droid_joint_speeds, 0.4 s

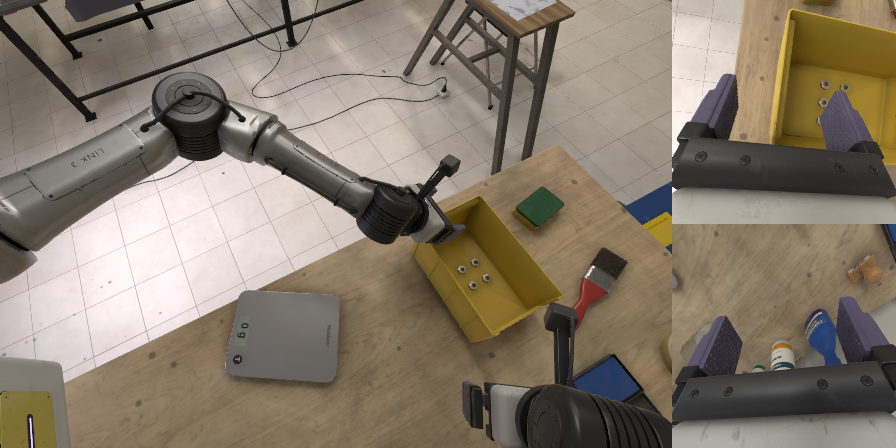R joints 64 24 -42 91 59 -114 169, 595 -164 253, 13 8 -99, 84 -54 7, 94. L joints 83 26 -101 81 36 -54 -101, 719 132 143, 75 0 -66, 0 -100 0, 82. Torso joints 435. Camera 430 -65 724, 16 42 -89, 89 -44 -5

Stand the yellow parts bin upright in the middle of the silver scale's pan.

[0.00, 0.00, 0.00, 0.00, 0.00, 0.00, 0.00, 0.00, -0.09, -0.08, -0.01, -0.19, -0.07, 0.11, 0.01, 0.75, 0.000]
